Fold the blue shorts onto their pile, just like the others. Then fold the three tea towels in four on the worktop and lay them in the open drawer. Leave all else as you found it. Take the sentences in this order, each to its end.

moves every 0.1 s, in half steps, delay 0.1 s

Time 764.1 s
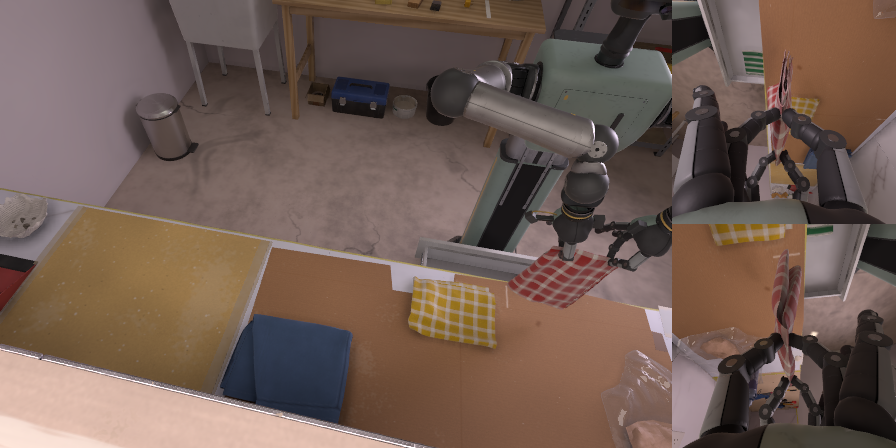C553 R638706387523597498521497598001t500491644i523586642m500509644r477578645e565631437 L665706381479597508478503402000t500507645i523416643m500489648r477422645e752630398

B474506499
B463508499
B455510499
B446511499
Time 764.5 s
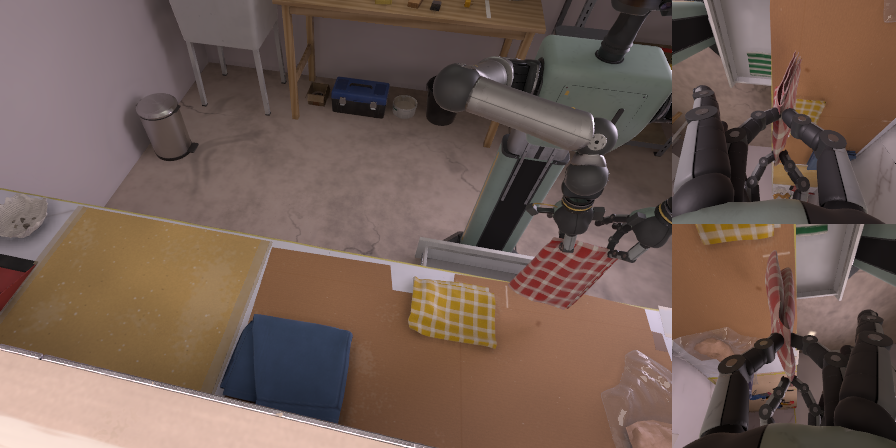C553 R643707399523597498522497598001t500491644i523586642m500509644r477578645e570631451 L670706393479597508478503402000t500507645i523416643m500489648r477422645e759629411

B441513498
B439513498
B438514499
B437513499
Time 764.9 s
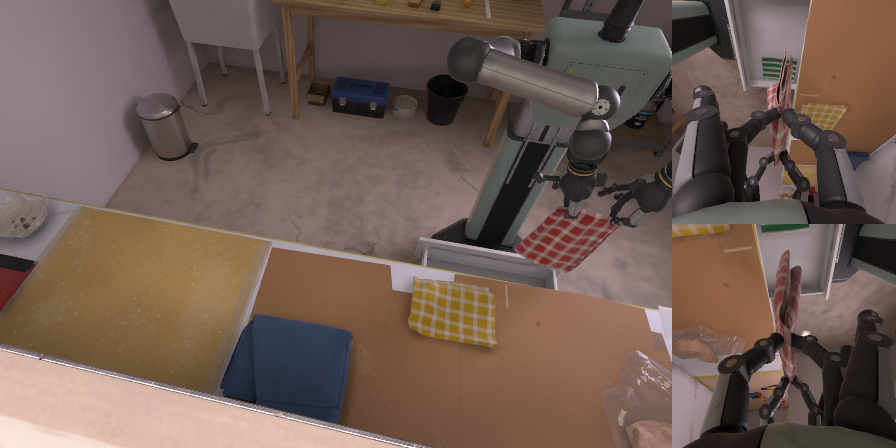C553 R652706421523597498522497597001t500491644i523586642m500509644r477578645e579631470 L679706415479597508478503403000t500507645i523416643m500489648r477422645e767630429

B441513498
B446512498
B453510499
B462508499
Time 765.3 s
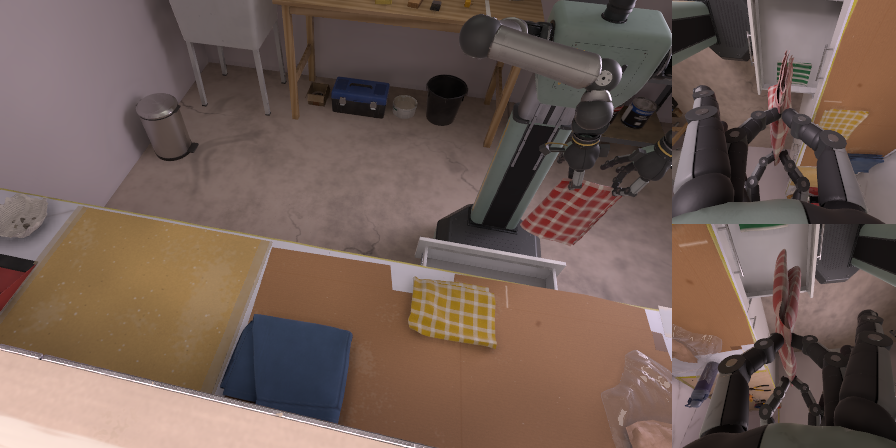C553 R664706445523597498523497597001t500491644i523586642m500509644r477578645e590631495 L690706439479597508477503403000t500507645i523416643m500489648r477422645e778630453

B471506499
B483504500
hold
hold
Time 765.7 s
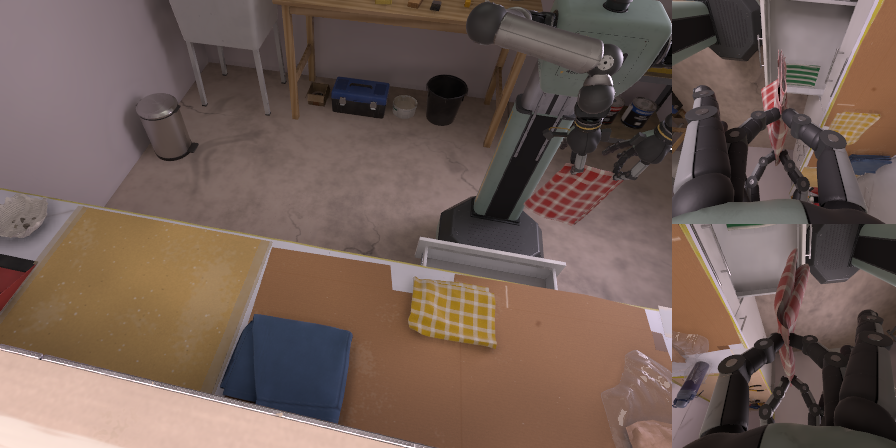C553 R669706457523597498523497597001t500491644i523586642m500509644r477578645e596631507 L696706451479597508477503403000t500507645i523416643m500489648r477422645e783630465

hold
hold
hold
hold
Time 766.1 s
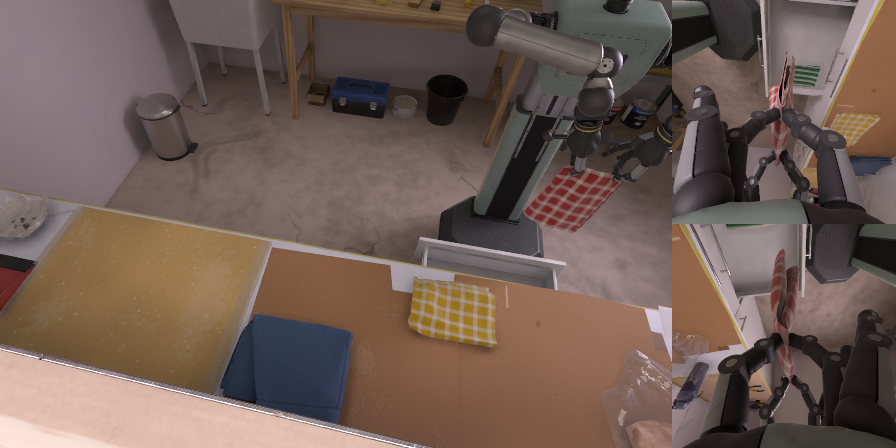C553 R669707456523597498523496597001t500491644i523586642m500509644r477578645e596631507 L695707450479597508477504403000t500507645i523416643m500489648r477422645e783630465

hold
hold
hold
hold
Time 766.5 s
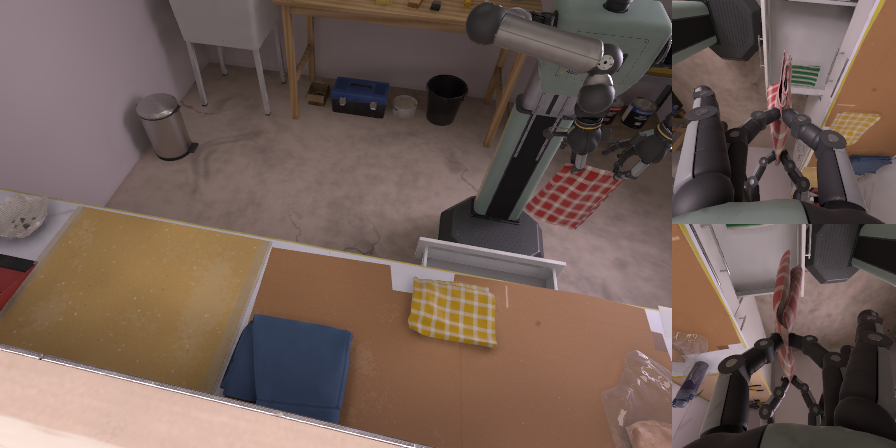C553 R669706457523597498523497597001t500491644i523586642m500509644r477578645e596631507 L696706451479597508477503403000t500507645i523416643m500489648r477422645e783630465

hold
hold
hold
hold
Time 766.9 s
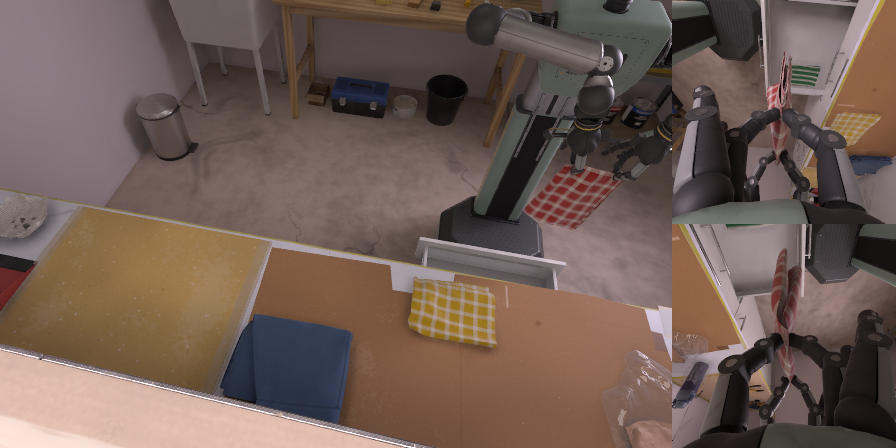C553 R669706457523597498523497597001t500491644i523586642m500509644r477578645e596631507 L696706451479597508477503403000t500507645i523416643m500489648r477422645e783630465

R501500502 L501500502
R501506502e501508498 L501506502e498508499
R501514502e501516498 L501514502e498516499
R501520502e501524498 L501520502e498524499
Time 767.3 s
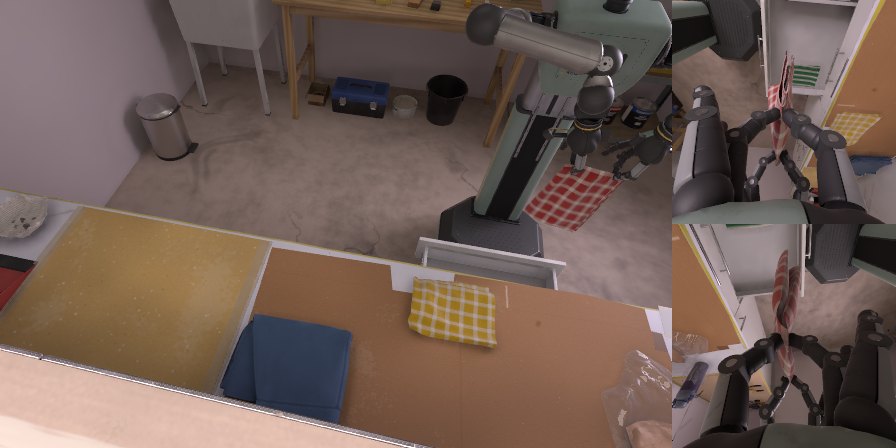C553 R669707457523597498523497597001t500491644i523586642m500509644r477578645e596632507 L696707451479597508477503403000t500507645i523416643m500489648r477422645e783630465

R501526502e501530498 L501526502e498530499
R501532504e501536498 L501532504e498536499
R501540504e501542498 L501540504e498542499
R499546502e501546498 L501546502e497546497
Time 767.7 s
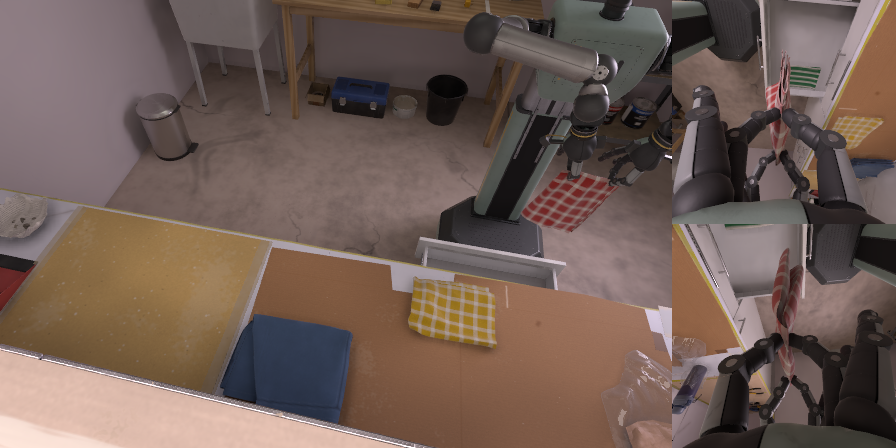C553 R669713457523597498523497597001t500491644i523586642m500509644r477578645e596638507 L696713451479597508477503403000t500507645i523416643m500489648r477422645e783636465

R499548502e501546496 L501548502e497546497
R501542502e501542498 L499542502e497542497
R501540502e501542498 L499540502e498542499
R501538504e501542498 L501538504e498542499
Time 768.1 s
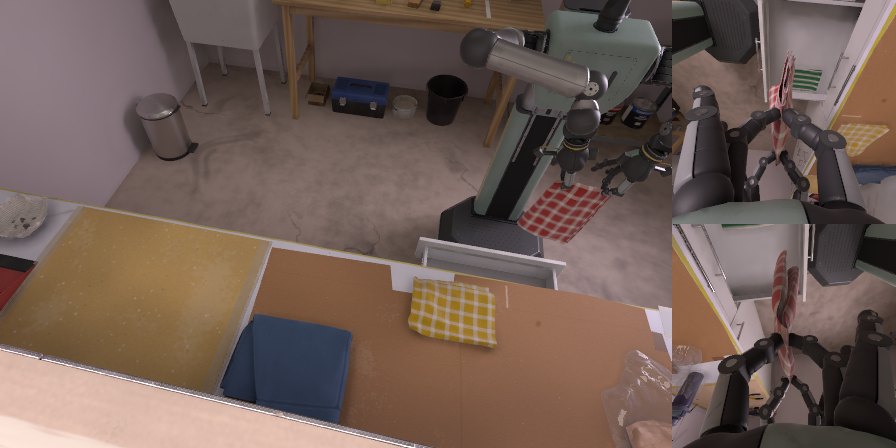C553 R669724457523597498523497597001t500491644i523586642m500509644r477578645e596648507 L696723451479597508477503403000t500507645i523416643m500489648r477422645e783646465

R501534504e501540498 L501534504e498540499
R501536502e501540498 L501536502e498540499
R501540502e501542498 L501540502e498542499
R501538502e501540498 L501538502e498542499
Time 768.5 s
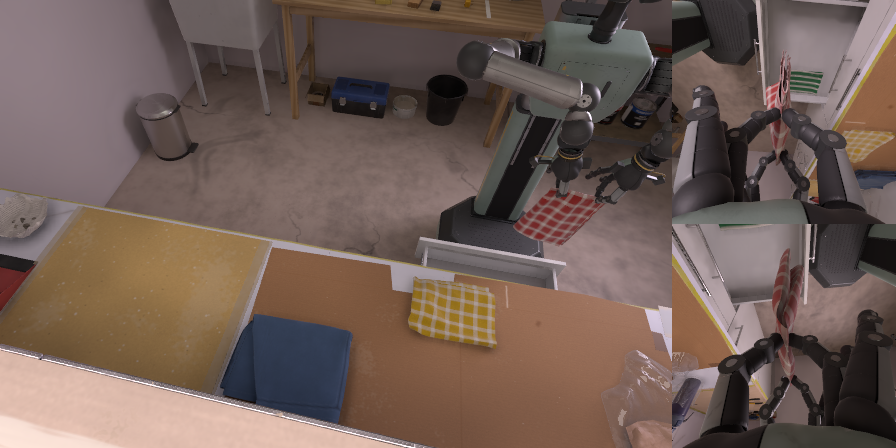C553 R669732457523597498523497597001t500491644i523586642m500509644r477578645e596656506 L696732451479597508477503403000t500507645i523416643m500489648r477422645e783655465

R501536502e502538499 L501536502e498538499
R501534502e502538499 L501536502e498538499
R499536504e501540498 L501536502e498540499
R499536502e501540498 L501536502e498540499
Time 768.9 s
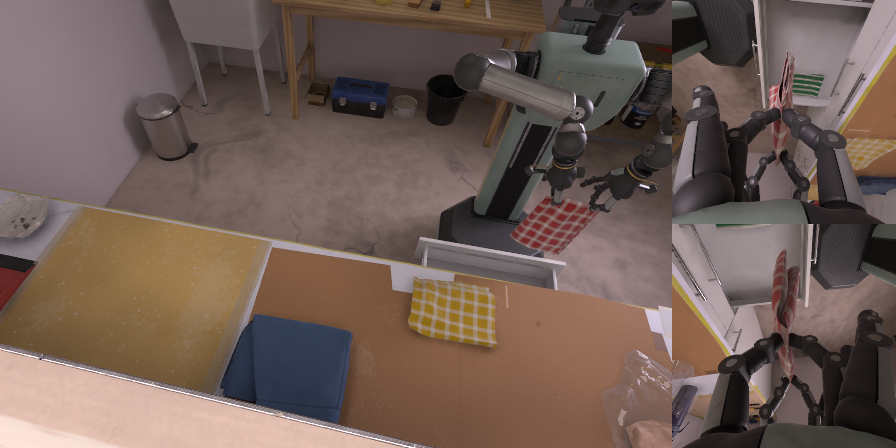C553 R669741457523597498523497597001t500491644i523586642m500509644r477578645e596665506 L696741451479597508477503403000t500507645i523416643m500489648r477422645e783663465

R501536502e501540498 L501536502e498540499
R501536502e501540498 L501536502e498540499
R501536504e501540498 L501536502e498540499
R501538502e501540498 L501538504e498540499
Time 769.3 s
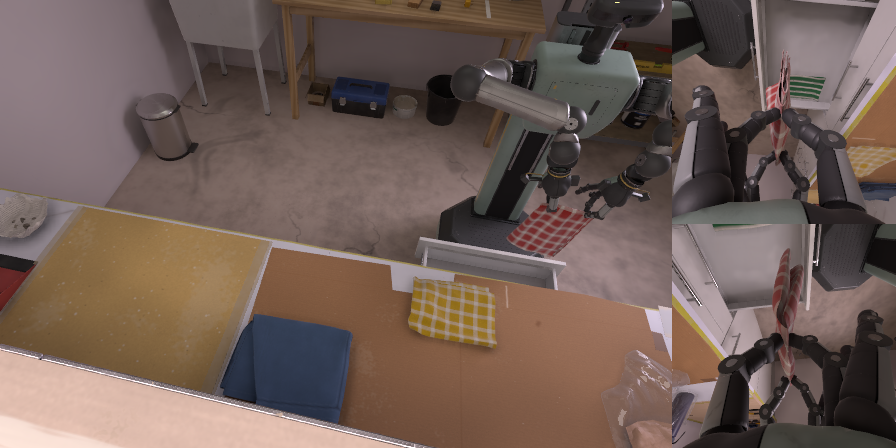C553 R669750457523597498523497597001t500491644i523586642m500509644r477578645e596676506 L696750451479597508477503403000t500507645i523416643m500489648r477422645e783674465

R501536502e501538498 L499536504e498538499
R501536502e501538498 L501536502e496538499
R501536502e502540499 L501536502e498538499
R501536502e502540499 L501536502e498540499
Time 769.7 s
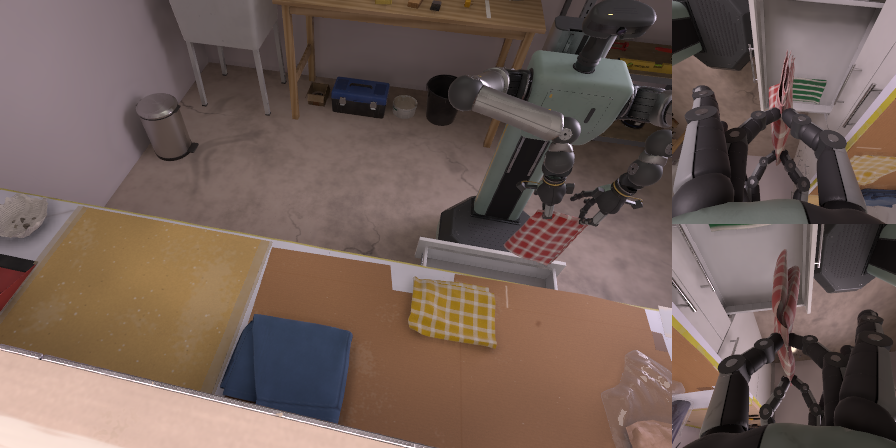C553 R669758457523597498523497597001t500491644i523586642m500509644r477578645e596682506 L696758451479597508477503403000t500507645i523416643m500489648r477422645e783680465

R501538502e501540498 L501538502e498542499
R501538502e501540498 L501538502e498540499
R501538502e501542498 L501538502e498540499
R501538502e501540498 L499538502e498540499
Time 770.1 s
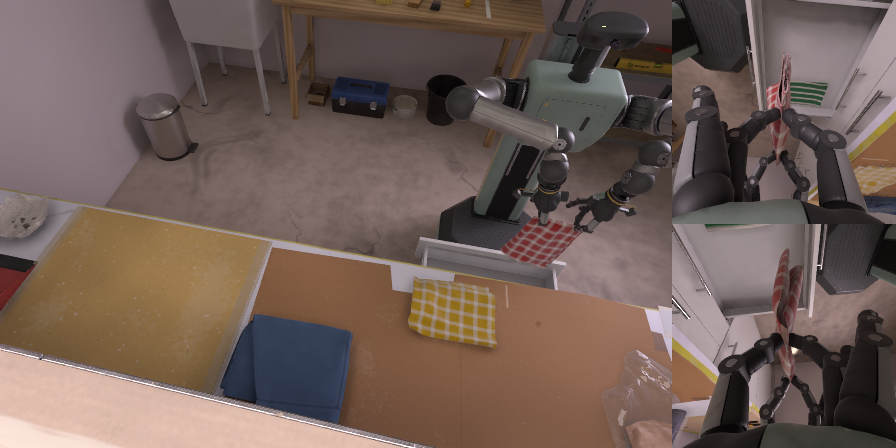C553 R669766457523597498523497597001t500491644i523586642m500509644r477578645e596690506 L696766451479597508477503403000t500507645i523416643m500489648r477422645e783689465

R501534504e502538499 L499534502e498540499
R501536502e502540499 L501536502e498540499
R499538502e501542498 L501538502e498542499
R501538502e501542498 L501540502e498540499
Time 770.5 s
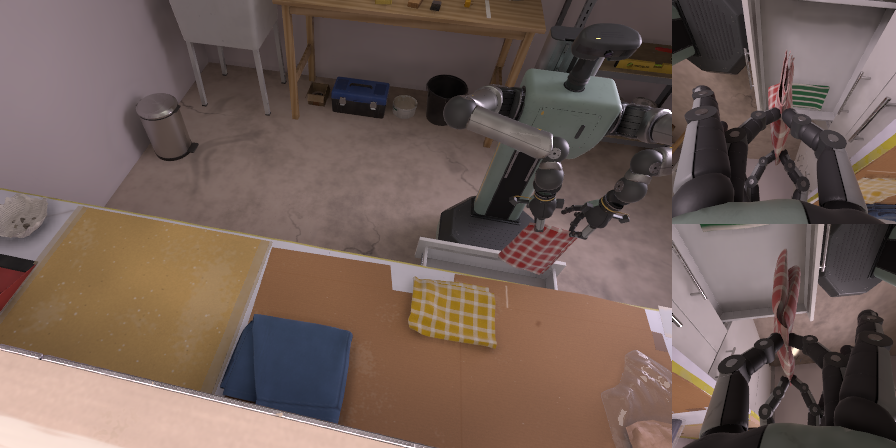C553 R669775457523597498523497597001t500491644i523586642m500509644r477578645e596699506 L696775451479597508477503403000t500507645i523416643m500489648r477422645e783697465

R501538502e501542498 L501538502e498540499
R501538502e502540499 L501536502e498540499
R501538502e502540499 L501536502e498542499
R501534502e502540499 L501534502e498540501
